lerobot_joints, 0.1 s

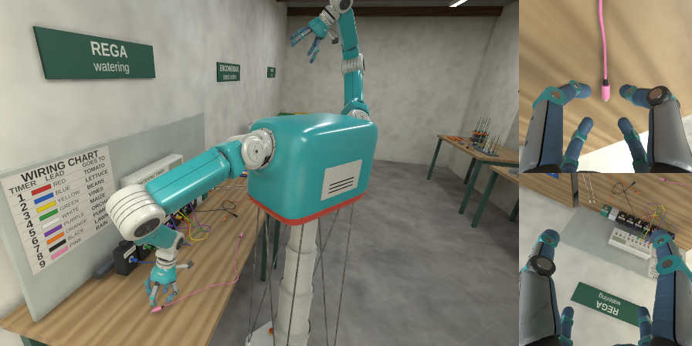R joints 132 64 -41 90 114 -116 -26, 286 -183 876, 57 28 -77, -26 95 15, 126, tips 0 -73 123, 72 0 123, 0 72 123, -72 0 123. L joints -18 78 -42 114 31 -55 91, 146 521 59, 2 23 -97, -75 -64 -17, 49, tips 0 31 123, 32 0 123, 0 -31 123, -32 0 123. Torso joints 666. Base. Camera -561 677 777, 73 -58 -36, -60 -80 5
{"right_j1.pos": 131.6, "right_j2.pos": 63.8, "right_j3.pos": -41.2, "right_j4.pos": 90.5, "right_j5.pos": 114.1, "right_j6.pos": -115.5, "right_j7.pos": -26.0, "right_grip.pos": 100, "right_thumb_x.pos": 0.0, "right_thumb_y.pos": -72.6, "right_thumb_z.pos": 123.2, "right_index_x.pos": 72.4, "right_index_y.pos": 0.0, "right_index_z.pos": 123.3, "right_middle_x.pos": 0.0, "right_middle_y.pos": 72.4, "right_middle_z.pos": 123.3, "right_ring_x.pos": -72.4, "right_ring_y.pos": 0.0, "right_ring_z.pos": 123.3, "left_j1.pos": -17.7, "left_j2.pos": 77.9, "left_j3.pos": -42.1, "left_j4.pos": 114.1, "left_j5.pos": 30.9, "left_j6.pos": -54.9, "left_j7.pos": 90.8, "left_grip.pos": 39, "left_thumb_x.pos": 0.0, "left_thumb_y.pos": 30.9, "left_thumb_z.pos": 123.2, "left_index_x.pos": 31.5, "left_index_y.pos": 0.0, "left_index_z.pos": 122.9, "left_middle_x.pos": 0.0, "left_middle_y.pos": -31.3, "left_middle_z.pos": 123.3, "left_ring_x.pos": -31.5, "left_ring_y.pos": 0.0, "left_ring_z.pos": 123.2, "t1.pos": 665.6, "forward.pos": 0.0, "left.pos": 0.0, "turn_left.pos": 0.0}

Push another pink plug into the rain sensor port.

{"right_j1.pos": 131.6, "right_j2.pos": 63.7, "right_j3.pos": -41.2, "right_j4.pos": 90.5, "right_j5.pos": 114.0, "right_j6.pos": -115.5, "right_j7.pos": -26.0, "right_grip.pos": 100, "right_thumb_x.pos": 0.0, "right_thumb_y.pos": -72.5, "right_thumb_z.pos": 123.2, "right_index_x.pos": 72.3, "right_index_y.pos": 0.0, "right_index_z.pos": 123.3, "right_middle_x.pos": 0.0, "right_middle_y.pos": 72.3, "right_middle_z.pos": 123.3, "right_ring_x.pos": -72.3, "right_ring_y.pos": 0.0, "right_ring_z.pos": 123.3, "left_j1.pos": -17.8, "left_j2.pos": 77.7, "left_j3.pos": -42.2, "left_j4.pos": 114.0, "left_j5.pos": 30.7, "left_j6.pos": -54.8, "left_j7.pos": 90.8, "left_grip.pos": 39, "left_thumb_x.pos": 0.0, "left_thumb_y.pos": 31.2, "left_thumb_z.pos": 123.3, "left_index_x.pos": 32.2, "left_index_y.pos": 0.0, "left_index_z.pos": 123.5, "left_middle_x.pos": 0.0, "left_middle_y.pos": -31.2, "left_middle_z.pos": 123.3, "left_ring_x.pos": -31.8, "left_ring_y.pos": 0.0, "left_ring_z.pos": 123.0, "t1.pos": 665.6, "forward.pos": 0.0, "left.pos": 0.0, "turn_left.pos": 0.0}
